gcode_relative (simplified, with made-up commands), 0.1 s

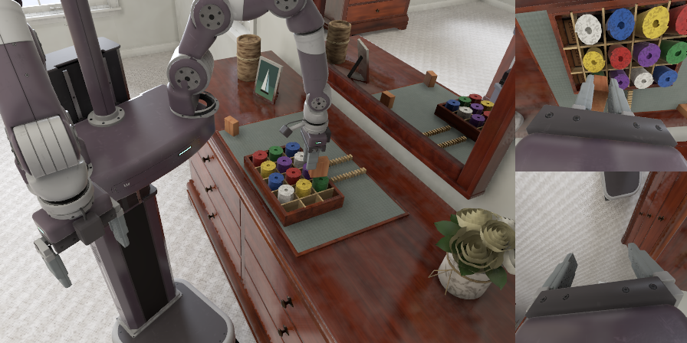R 319 -262 361, 0 0 -100, 0 100 0, 94. L 312 399 152, -1 2 -100, -76 65 2, 28. Base. Camera 761 -384 877, -48 58 -65, 76 65 2

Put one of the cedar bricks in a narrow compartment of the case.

T1 G91 G1 X0.3 Y-0.3 Z-0.1
T2 G91 G1 X9.7 Y-18.6 Z-1.1 A-0.2 B0.0 C4.6 S22.1
